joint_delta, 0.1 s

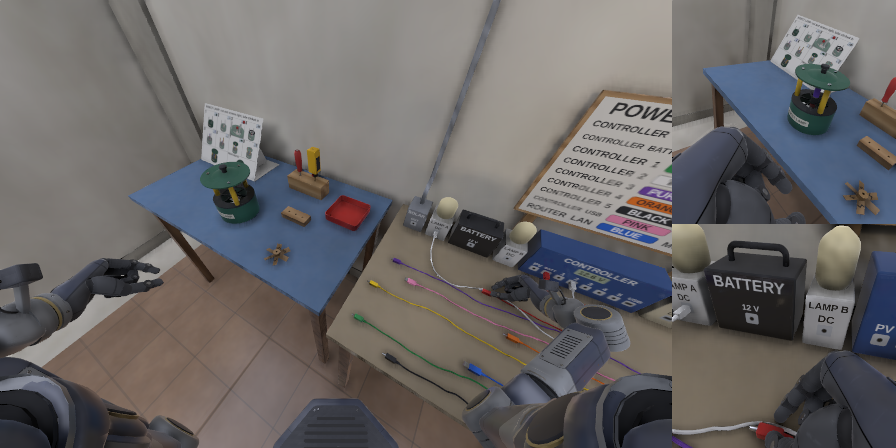R joints 58 22 2 75 44 -76 -18, 445 -493 35, 30 49 -82, 84 -54 -1, 1, tips 15 35 124, 16 59 125, 6 43 74, -10 40 66, -22 39 59. L joints 80 20 -13 124 60 -104 25, 360 381 261, 45 -56 -70, -78 -62 0, 9, tips 15 -30 124, 15 -64 126, 7 -44 74, -10 -40 66, -21 -39 59. Torso joints 610. Base. Head 0 46. Camera 112 0 673, 70 0 -72, 0 -100 0

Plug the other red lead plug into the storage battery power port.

R496493501486503519487499t500504499i500496499m500501499r500500499l501500499 L500500500500500500500501t501500500i500500500m500500500r500500500l500500500 B500500500
